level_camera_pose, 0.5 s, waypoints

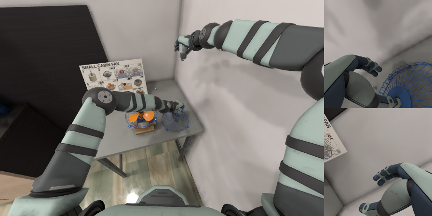R 88 221 550, -9 88 46, -42 -45 79, 48, tips 13 8 105, 20 69 105, 5 69 105, -9 34 55. L 112 555 460, 17 97 18, -67 25 -70, 54, tips 12 -6 104, 20 -73 105, 5 -73 105, -8 -34 56. Base. Camera 621, 0 75 66, 100 0 0
R522555387491588546458455579048t500500500i500500500m500500500r500500500 L528639365517597518433525430054t500500500i500500500m500500500r500500500 B500500500

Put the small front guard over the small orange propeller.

R522555387492588546458455579049t500499500 L528642365517597518433525430054
